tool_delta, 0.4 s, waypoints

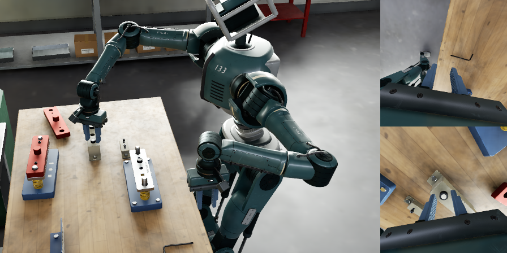R -339 1084 1516, 0 100 1, -94 0 33, 34. L 70 986 1065, 0 100 1, -98 0 -22, 32. Base. Camera 1154, 1 56 83, 100 -2 0

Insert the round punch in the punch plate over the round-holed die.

R500500505500500500500 L500500500
